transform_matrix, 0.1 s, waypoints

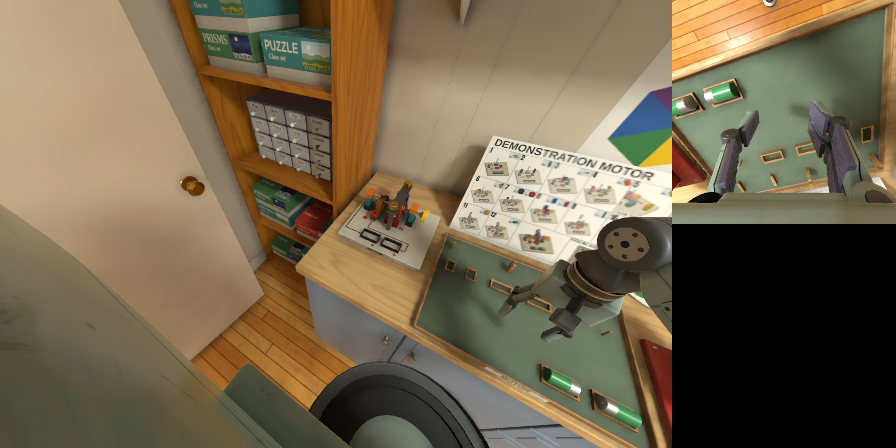R 577 -201 99, 1 1 -100, 30 95 1, 64. Base. Camera 225 41 561, 59 36 -72, 52 -85 0
matrix: -0.953 0.303 0.006 0.577 0.303 0.953 0.006 -0.201 -0.004 0.008 -1.000 0.099; gripper: 0.064
base: 0.000 0.000 0.000

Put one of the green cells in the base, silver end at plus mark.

matrix: -0.978 0.208 -0.001 0.562 0.208 0.978 0.002 -0.235 0.001 0.002 -1.000 0.088
